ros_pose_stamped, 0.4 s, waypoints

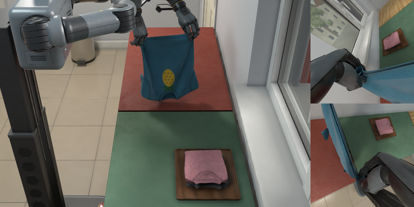R 371 286 366, -30 44 -85, 48 -70 -53, 0, tips 16 46 120, 24 58 125, 6 59 124, -13 53 121. L 619 301 369, 27 -9 -96, -45 87 -21, 0, tips 17 -43 121, 24 -56 124, 6 -55 123, -13 -51 121. Base. Camera 507 -1435 1224, -3 81 -58, 100 2 -1
right_pose: {position: {x: 0.3708, y: 0.2862, z: 0.3657}, orientation: {x: -0.918, y: -0.283, z: 0.083, w: 0.265}}
right_gripper: {position: 0.0000}
right_thumb: {thumb_x: 0.0164, thumb_y: 0.0458, thumb_z: 0.1204}
right_index: {index_x: 0.0245, index_y: 0.0580, index_z: 0.1246}
right_middle: {middle_x: 0.0056, middle_y: 0.0588, middle_z: 0.1239}
right_ring: {ring_x: -0.0131, ring_y: 0.0534, ring_z: 0.1210}
left_pose: {position: {x: 0.6192, y: 0.3007, z: 0.3688}, orientation: {x: -0.245, y: 0.959, z: -0.076, w: 0.123}}
left_gripper: {position: 0.0000}
left_thumb: {thumb_x: 0.0168, thumb_y: -0.0431, thumb_z: 0.1212}
left_index: {index_x: 0.0243, index_y: -0.0564, index_z: 0.1241}
left_middle: {middle_x: 0.0056, middle_y: -0.0546, middle_z: 0.1235}
left_ring: {ring_x: -0.0129, ring_y: -0.0511, ring_z: 0.1210}
base: {forward: 0.0000, left: 0.0000, turn_left: 0.000}

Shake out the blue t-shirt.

right_pose: {position: {x: 0.3692, y: 0.2454, z: 0.3202}, orientation: {x: -0.920, y: -0.229, z: 0.081, w: 0.306}}
right_thumb: {thumb_x: 0.0202, thumb_y: 0.0630, thumb_z: 0.1122}
right_index: {index_x: 0.0235, index_y: 0.0431, index_z: 0.1186}
right_middle: {middle_x: 0.0056, middle_y: 0.0528, middle_z: 0.1213}
right_ring: {ring_x: -0.0132, ring_y: 0.0534, ring_z: 0.1210}
left_pose: {position: {x: 0.6188, y: 0.2533, z: 0.3239}, orientation: {x: -0.235, y: 0.962, z: -0.061, w: 0.129}}
left_thumb: {thumb_x: 0.0197, thumb_y: -0.0627, thumb_z: 0.1121}
left_index: {index_x: 0.0234, index_y: -0.0419, index_z: 0.1180}
left_middle: {middle_x: 0.0056, middle_y: -0.0487, middle_z: 0.1205}
left_ring: {ring_x: -0.0130, ring_y: -0.0511, ring_z: 0.1211}
base: {forward: 0.0001, left: 0.0000, turn_left: 0.000}
